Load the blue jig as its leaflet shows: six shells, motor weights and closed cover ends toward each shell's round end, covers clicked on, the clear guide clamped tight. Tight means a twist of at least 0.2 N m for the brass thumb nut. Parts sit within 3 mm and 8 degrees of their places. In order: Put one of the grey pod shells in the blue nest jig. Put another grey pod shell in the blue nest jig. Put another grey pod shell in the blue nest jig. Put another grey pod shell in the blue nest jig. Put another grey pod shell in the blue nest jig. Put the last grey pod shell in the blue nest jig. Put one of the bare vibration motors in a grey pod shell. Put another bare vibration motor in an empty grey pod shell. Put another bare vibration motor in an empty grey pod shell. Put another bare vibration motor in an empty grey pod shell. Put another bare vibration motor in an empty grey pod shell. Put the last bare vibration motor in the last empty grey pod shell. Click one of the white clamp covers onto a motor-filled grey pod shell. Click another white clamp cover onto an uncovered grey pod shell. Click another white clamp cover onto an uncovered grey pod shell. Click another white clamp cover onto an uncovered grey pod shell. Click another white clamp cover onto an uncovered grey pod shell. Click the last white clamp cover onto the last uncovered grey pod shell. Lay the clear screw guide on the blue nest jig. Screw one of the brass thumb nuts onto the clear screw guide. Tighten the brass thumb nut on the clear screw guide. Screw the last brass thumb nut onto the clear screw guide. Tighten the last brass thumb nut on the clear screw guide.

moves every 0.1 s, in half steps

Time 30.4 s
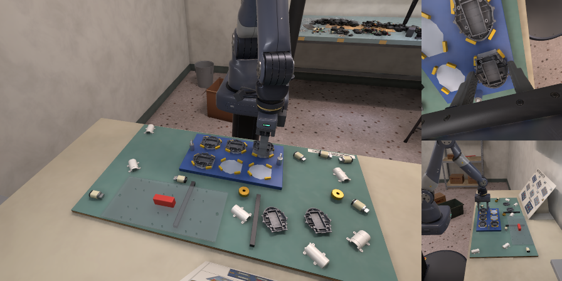C539 R535609376500600500527500596053e535482426

hold
hold
R500502500500502500500
R498506499
R497510501
R499512502
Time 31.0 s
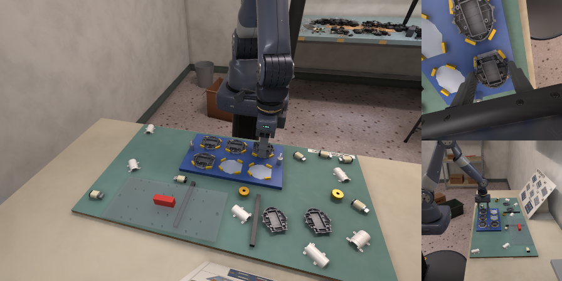C539 R535610375500600500528500596053e535483424

R499512502
R499508502
R499504502
hold
hold
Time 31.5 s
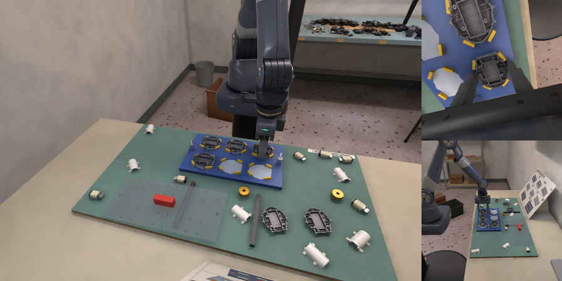C539 R535612375500600500528500596053e535484423

R500500500500500500516
hold
hold
R499498502
R499494502
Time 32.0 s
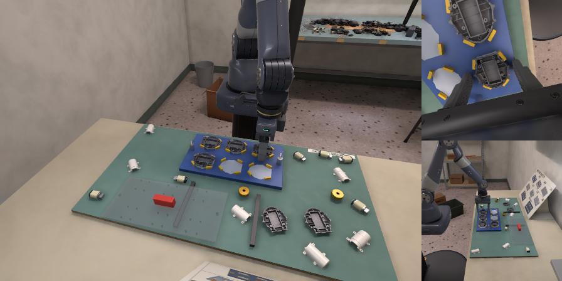C539 R535612375500600500528500596069e535484423

R500480500500502500500
R501462494500506500500
R511446469500520500500
R521440438500538500500
R533460410500556500500
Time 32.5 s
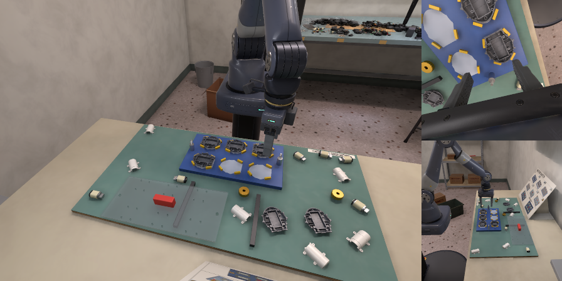C539 R538600366500600500548500588069e536482426

R538488393501568498500
R541500383501574498500
R542500381500576500500
R542498381498576499500
R541502388498572499500
